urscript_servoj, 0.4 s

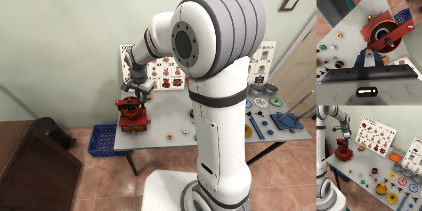R joints -35 21 109 0 51 -124, 459 275 207, 0 0 -100, 37 93 0, 25. Torso joints 485. Base. Camera -1 156 731, 63 5 -78, 8 -100 0
servoj([-0.6031, 0.3579, 1.9017, 0.0022, 0.8852, -2.1583])
rq_move(196)
set_torso([0.485])
set_base([0.000, 0.000, 0.0000])

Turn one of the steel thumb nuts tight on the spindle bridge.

servoj([-0.6021, 0.3570, 1.9039, 0.0046, 0.8809, -1.1412])
rq_move(221)
set_base([0.000, 0.000, -0.0006])
